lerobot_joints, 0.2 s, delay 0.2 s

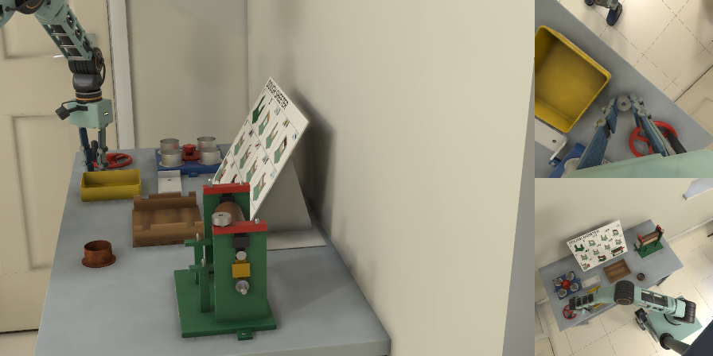R joints -48 61 19 73 -22 49 17, 349 522 23, 1 1 -100, -82 58 0, 27. Torso joints 404. Base. Camera 477 -1395 658, 15 93 -33, 99 -16 -1
{"j1.pos": -47.6, "j2.pos": 60.8, "j3.pos": 18.9, "j4.pos": 73.0, "j5.pos": -22.0, "j6.pos": 49.1, "j7.pos": 16.9, "grip.pos": 19, "t1.pos": 403.6, "forward.pos": 0.0, "left.pos": 0.0, "turn_left.pos": 0.0}

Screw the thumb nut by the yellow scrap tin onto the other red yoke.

{"j1.pos": -46.5, "j2.pos": 56.2, "j3.pos": 20.0, "j4.pos": 74.9, "j5.pos": -21.2, "j6.pos": 51.8, "j7.pos": 15.4, "grip.pos": 0, "t1.pos": 403.7, "forward.pos": 0.0, "left.pos": 0.1, "turn_left.pos": 0.0}
